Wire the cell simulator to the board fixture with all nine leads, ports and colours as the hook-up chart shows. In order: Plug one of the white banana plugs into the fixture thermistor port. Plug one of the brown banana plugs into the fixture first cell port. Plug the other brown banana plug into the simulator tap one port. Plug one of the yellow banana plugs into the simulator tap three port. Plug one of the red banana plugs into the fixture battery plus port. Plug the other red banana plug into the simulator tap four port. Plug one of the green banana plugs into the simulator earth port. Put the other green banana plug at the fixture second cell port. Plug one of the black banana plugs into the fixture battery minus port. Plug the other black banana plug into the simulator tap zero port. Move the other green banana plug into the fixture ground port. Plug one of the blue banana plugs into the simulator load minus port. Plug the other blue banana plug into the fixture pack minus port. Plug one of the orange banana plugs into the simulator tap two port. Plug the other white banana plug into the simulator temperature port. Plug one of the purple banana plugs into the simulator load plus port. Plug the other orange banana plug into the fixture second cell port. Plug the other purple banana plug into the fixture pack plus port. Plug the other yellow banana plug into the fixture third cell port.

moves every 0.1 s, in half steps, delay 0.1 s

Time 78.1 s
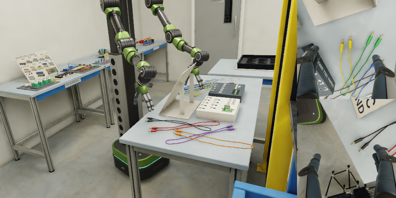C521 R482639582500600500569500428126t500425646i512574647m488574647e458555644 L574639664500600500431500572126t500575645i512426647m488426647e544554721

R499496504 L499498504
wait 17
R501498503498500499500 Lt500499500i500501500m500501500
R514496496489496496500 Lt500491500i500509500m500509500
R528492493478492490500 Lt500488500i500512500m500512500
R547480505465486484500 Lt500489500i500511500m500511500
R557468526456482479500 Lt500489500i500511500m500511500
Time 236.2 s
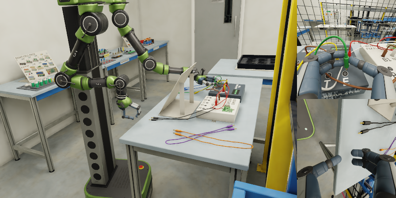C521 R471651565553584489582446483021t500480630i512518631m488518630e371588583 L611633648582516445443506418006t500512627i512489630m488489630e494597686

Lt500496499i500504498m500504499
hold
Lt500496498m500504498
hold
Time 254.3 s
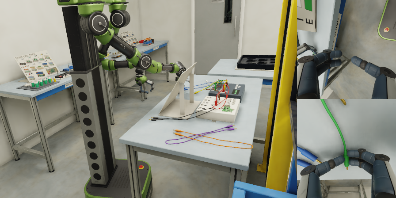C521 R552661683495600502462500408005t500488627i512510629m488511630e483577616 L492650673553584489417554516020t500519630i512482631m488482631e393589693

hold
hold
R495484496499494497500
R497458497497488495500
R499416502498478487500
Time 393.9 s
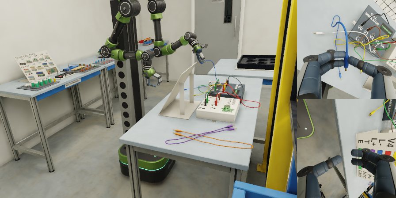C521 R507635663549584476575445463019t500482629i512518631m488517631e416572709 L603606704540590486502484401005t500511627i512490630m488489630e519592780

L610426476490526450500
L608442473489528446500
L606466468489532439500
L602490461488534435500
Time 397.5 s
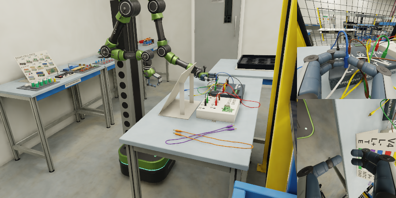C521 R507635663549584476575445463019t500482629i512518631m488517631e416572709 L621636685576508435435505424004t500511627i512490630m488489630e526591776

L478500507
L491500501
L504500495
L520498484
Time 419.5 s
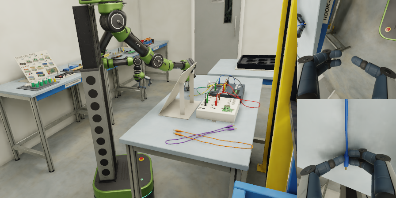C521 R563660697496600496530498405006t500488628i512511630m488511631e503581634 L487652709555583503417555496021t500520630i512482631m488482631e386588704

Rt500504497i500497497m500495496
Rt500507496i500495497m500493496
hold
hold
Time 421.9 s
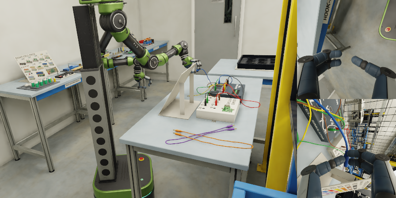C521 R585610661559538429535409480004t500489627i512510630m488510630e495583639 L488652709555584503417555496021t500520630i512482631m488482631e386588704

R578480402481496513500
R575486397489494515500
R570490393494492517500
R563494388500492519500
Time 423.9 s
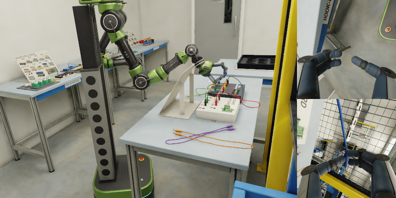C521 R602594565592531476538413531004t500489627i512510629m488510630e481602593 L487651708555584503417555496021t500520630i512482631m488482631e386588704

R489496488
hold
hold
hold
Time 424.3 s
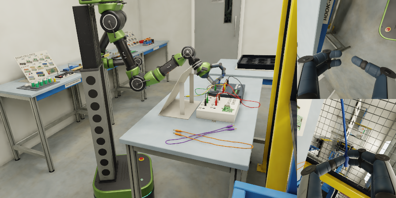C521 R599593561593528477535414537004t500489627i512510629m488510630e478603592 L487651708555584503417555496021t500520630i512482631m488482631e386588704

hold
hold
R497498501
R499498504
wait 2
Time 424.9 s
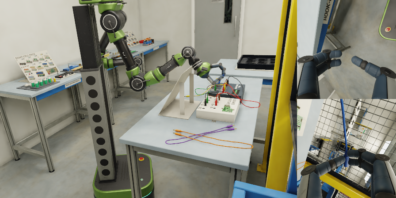C521 R599594562593528477535414536004t500489627i512510629m488510630e478603592 L487651708555584503417555496021t500520630i512482631m488482631e386588704

hold
hold
R496504501508496501500
R496510501518492502500
R492520504536484506500
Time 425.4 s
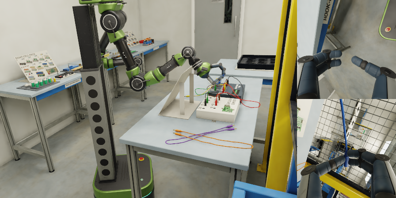C521 R599594562593529478535413535004t500489627i512510629m488510630e478603592 L487651708555584503417555496021t500520630i512482631m488482631e386588704

R492526506550478509500
R492532510562472510500
R494532513566470512500
R493532515569468513500
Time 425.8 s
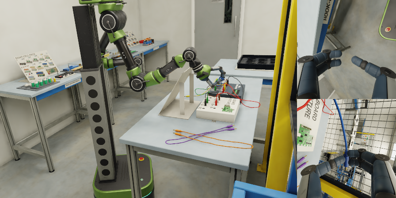C521 R598599564593537500537408512004t500489627i512510629m488510630e479602588 L487651708555584503417555496021t500520630i512482631m488482631e386588704

R491532514569468513500
R492534512571470514500
R490538511571474514500
R490542511574478512500
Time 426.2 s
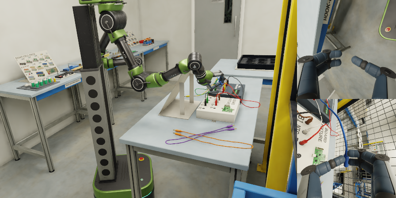C521 R597606567587537532545412481004t500489627i512510629m488510630e483600581 L487651708555584503417555496021t500520630i512482631m488482631e386588704

R489550513574484512500
R490558516576490513500
R492566518575496515500
R490574522575502517500
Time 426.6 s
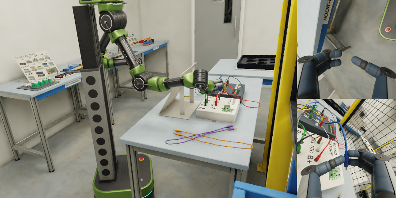C521 R596615570581524554554432450004t500489627i512510629m488510630e486598575 L488651708555584503417555496021t500520630i512482631m488482631e386588704

R488578521574508519500
R487576521569512519500
R485570518565514520500
R487554513551512517500
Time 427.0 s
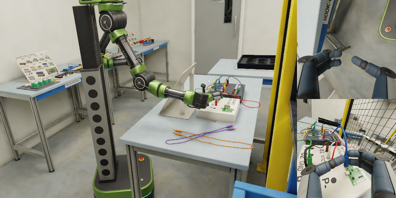C521 R594628573581508558557466425004t500489627i512510629m488510630e488596572 L488651708555584503417555496021t500520630i512482631m488482631e386588704

R491538508535510514500
R494518504518506508500
hold
R497500503502500501500
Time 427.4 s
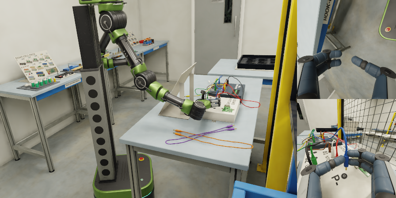C521 R593634574584503554554487417004t500489627i512510629m488510630e489595571 L488651708555584503417555496021t500520630i512482631m488482631e386588704

hold
R497498501
hold
hold
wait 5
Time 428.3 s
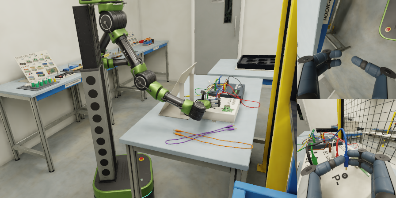C521 R593634575584503554554487417004t500489627i512510629m488510630e489595571 L488651708555584503417555496021t500520630i512482631m488482631e386588704

hold
hold
hold
hold
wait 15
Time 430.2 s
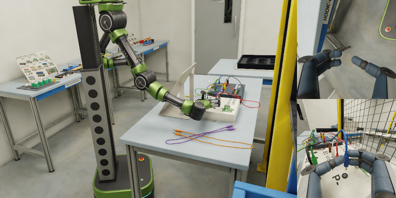C521 R593634575584503554554487417004t500489627i512510629m488510630e489595571 L488651708555584503417555496021t500520630i512482631m488482631e386588704

hold
hold
hold
hold
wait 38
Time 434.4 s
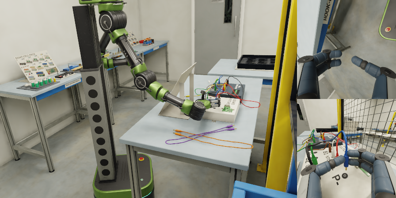C521 R593634575584503554554487417004t500489627i512510629m488510630e489595571 L488651708555584503417555496021t500520630i512482631m488482631e386588704

hold
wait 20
R490500499503500499500
R484504497
R484510497
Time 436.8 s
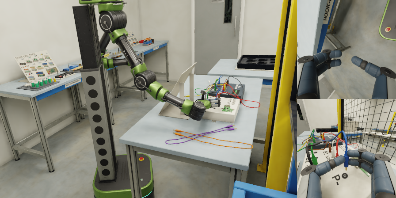C521 R593634575584503554554487417004t500489627i512510629m488510630e489595571 L488651708555584503417555496021t500520630i512482631m488482631e386588704

R492512499
R496512501
R497510501
R497512501
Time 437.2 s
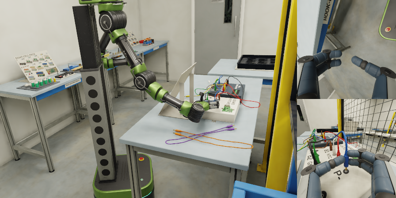C521 R591636574584502554554488417004t500489627i512510629m488510630e489595571 L487651708555584503417555496021t500520630i512482631m488482631e386588704

R497510501
R497508501
hold
hold
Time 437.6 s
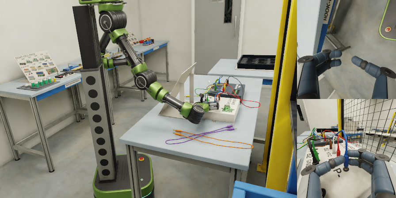C521 R591638574584502554554488417004t500489627i512510629m488510630e490594570 L487651708555584503417555496021t500520630i512482631m488482631e386588704

hold
R497502501497500509500t500511493i500491495m500489494
R497502501493500515500t500512492i500490494m500488493
R497506501
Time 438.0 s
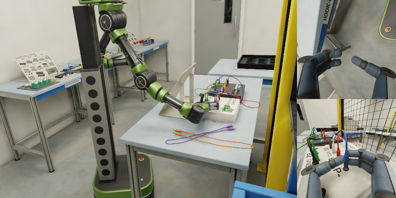C521 R591638574584505554555488417004t500489627i512510629m488510630e490594570 L487651708555584503417555496021t500520630i512482631m488482631e386588704

R497510501496500507500t500512493
R497516501
R497518501
R496522501i500489494
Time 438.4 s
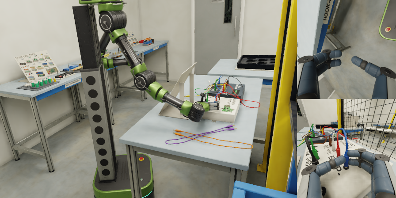C521 R591640574584509554555488417003t500490626i512510629m488510631e489595571 L487651708555584503417555496021t500520630i512482631m488482631e386588704

R496524501
R497522501
hold
hold
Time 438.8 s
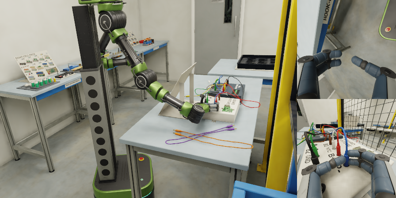C521 R591641574584509554555488417003t500490626i512510630m488510631e490594570 L487651709555583503417555496021t500520630i512482631m488482631e386588704

hold
R499506502
R497500501
R499496502
R499494502
hold
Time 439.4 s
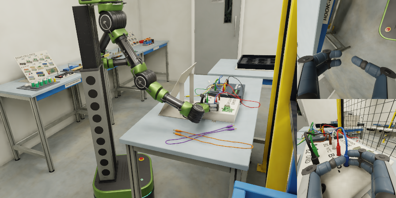C521 R591641574583510554555489417003t500490626i512510630m488510631e489595570 L487651708555584503417555496021t500520630i512482631m488482631e386588704

hold
hold
R497498501i500489494
R497502501t500506496i500494496m500493495
Rt500496501i500503499m500503498
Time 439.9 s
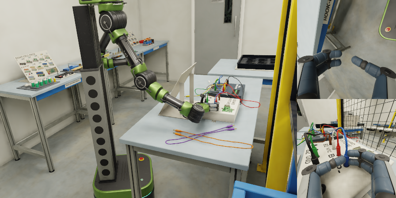C521 R591641574583510554555489417003t500490626i512510630m488510631e489595571 L488651708555584503417555496021t500520630i512482631m488482631e386588704

R496498499t500490503i500509501m500510500
R479488488t500489503i500510501m500511500
R462474476499502502500t500490503i500509501
R451444471501508509500t500496501i500504500m500504500
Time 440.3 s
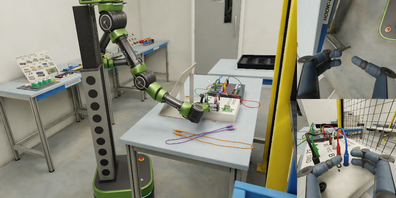C521 R590640573584510554555489417021t500481629i512518630m488519630e488595570 L488651708555584503417555496021t500520630i512482631m488482631e386588704

R451416471504516518500i500501500m500501500
R453396471507524530500t500501500
R451388471509530537500
R446390465511534542500
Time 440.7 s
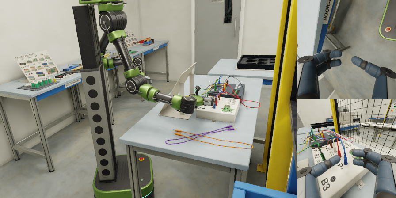C521 R582627567587520546547497412025t500478630i512521630m488521630e475602576 L487651708555584503417555496021t500520630i512482631m488482631e385588704

R440396459512538546500
R435410450513540549500
R429422442514542553500
R424440438514544553500
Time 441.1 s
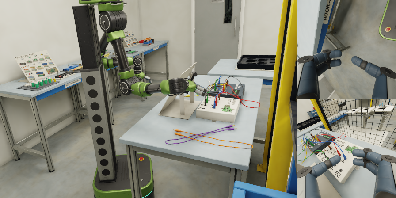C521 R571611559586543528525513404025t500479630i512521630m488521630e465605582 L487651708555584503417555496021t500520630i512482631m488482631e386588704

R421456435513546555500
R421476433513546555500
R422492431512546557500
R424512432514546558500
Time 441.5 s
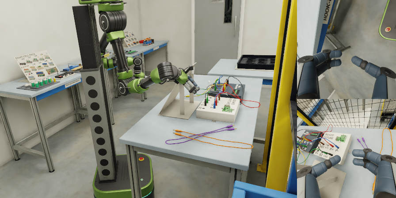C521 R558604547573568510492523403025t500479630i512521630m488521630e462606582 L487651708555584503417555496021t500520630i512482631m488482631e386588704

R426530433512546557500
R429548436512546557500
R434562440512544557500
R440576446513544555500
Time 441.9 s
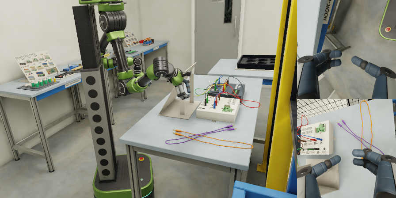C521 R544610535547588500458522412025t500479630i512521630m488521630e463605579 L487651708555584503417555496021t500520630i512482631m488482631e386588704

R447586450511542554500
R455600457510540552500
R462610462509538549500
R472612471509534543500
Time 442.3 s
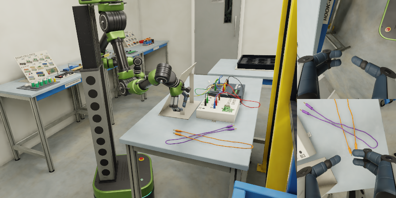C521 R535627526516599499432510427025t500479630i512521630m488521630e464605577 L487651708555584503417555496021t500520630i512482631m488482631e386588704

R479606480507528536500
R487590489504520525500
R493570496502512513500
R496542501
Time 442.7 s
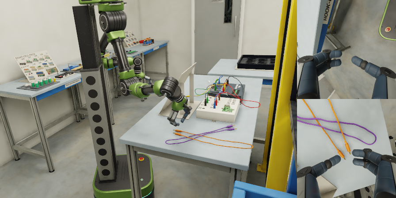C521 R531645522496600503421498439025t500479630i512521630m488521630e466604576 L487651708555584503417555496021t500520630i512482631m488482631e386588704

R497518501497502501500
hold
hold
hold
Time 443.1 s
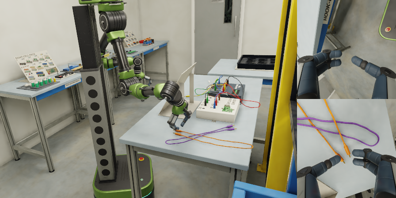C521 R531648522494600502420497440025t500479630i512521630m488521630e465604576 L487651708555584503417555496021t500520630i512482631m488482631e386588704

hold
hold
R499498502
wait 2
R499518504
R497538503502502501500
R496550505
R497548503
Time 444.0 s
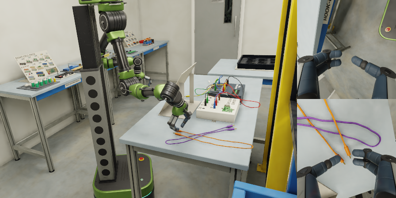C521 R531651522494600502420497441025t500479630i512521630m488521630e465604577 L487651708555584503417555496021t500520630i512482631m488482631e386588704

R497540503500502500500
R497532501
R499524502
R499518502
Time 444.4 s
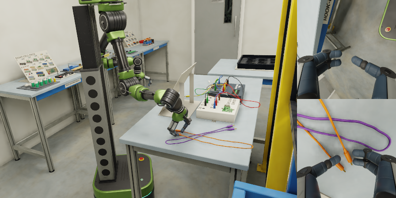C521 R531659523494600503419497441025t500479630i512521630m488521630e465605577 L487651708555584503417555496021t500520630i512482631m488482631e386588704

R499512502
Rt500499501
hold
Rt500498502
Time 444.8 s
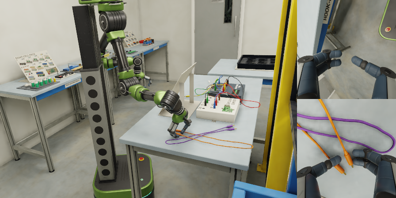C521 R531660523495600503419497442023t500480628i512521630m488521630e465604577 L487651709555583503417555496021t500520630i512482631m488482631e386588704

hold
Rt500497503
hold
Rt500496503
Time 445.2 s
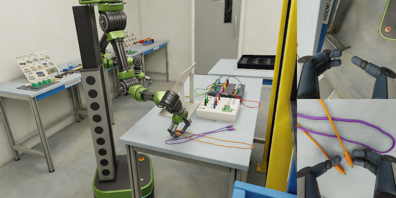C521 R531660523495600503419498442023t500480628i512521630m488521630e464605577 L487651709555583503417555496021t500520630i512482631m488482631e386588704

Rt500496503
Rt500496504
Rt500496504
hold
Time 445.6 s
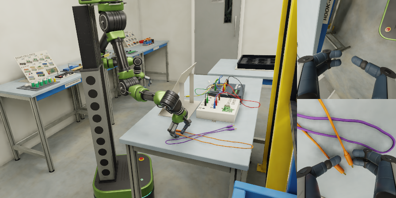C521 R531660523495600503419498442024t500480628i512521630m488521630e464605577 L487651709555583503417555496021t500520630i512482631m488482631e386588704

Rt500495504
hold
hold
Rt500503502i500495500m500495500
Rt500504501
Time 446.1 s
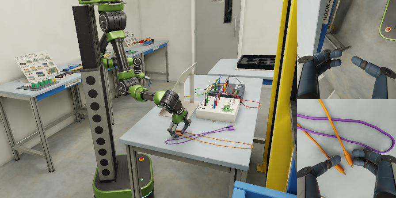C521 R531660523495600503419498442024t500479629i512521630m488521630e464605577 L487651709555583503417555496021t500520630i512482631m488482631e386588704

Rt500505500
Rt500505500i500495500m500495500
Rt500504501
Rt500503501i500495500m500495500
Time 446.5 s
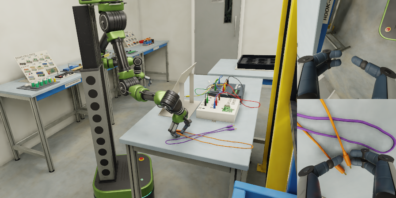C521 R531660523495600503419498442013t500485628i512515630m488516630e465605577 L487652709555584503417555496021t500520630i512482631m488482631e386588704

Rt500498502i500495500m500501500
Ri500495500m500501500
Rt500499501i500501500m500499499
Rt500503499i500499499m500495498
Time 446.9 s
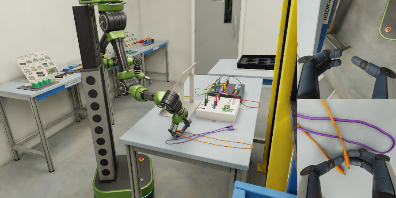C521 R531660523495600503419497442009t500487628i512511631m488514631e464605577 L487651709555583503417555496021t500520630i512482631m488482631e386588704

Rt500507497i500497497m500493497
Rt500508496i500495497m500493497
hold
Rt500505498
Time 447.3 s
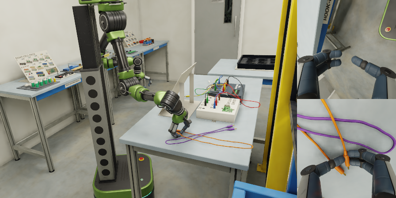C521 R531661523495600503419497442006t500489627i512511629m488512630e464605577 L487651708555584503417555496021t500520630i512482631m488482631e386588704

hold
hold
R497490501t500506498i500495498
R497474501t500506497m500494497
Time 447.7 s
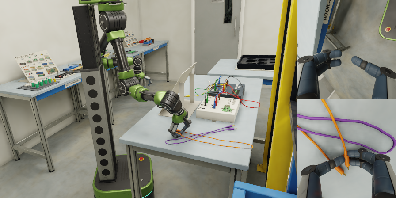C521 R531661523494600503419497442005t500489627i512511629m488512630e465605577 L487651708555583503417555496021t500520630i512482631m488482631e386588704

R500456500t500507497i500494498
R505444497i500493497m500494498
R516442497496498499500
R529440495493496496500t500506497i500492496m500493497
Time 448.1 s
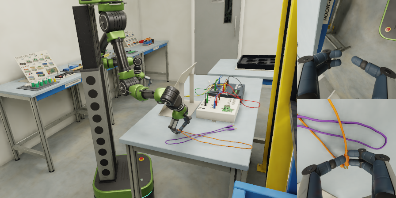C521 R531654522494600503419497442003t500490627i512510630m488511630e465604577 L487651708555584503417555496021t500520630i512482631m488482631e386588704

R546436495489492490500
R561428495482488483500
R573422497480486478500
R577416499476486477500
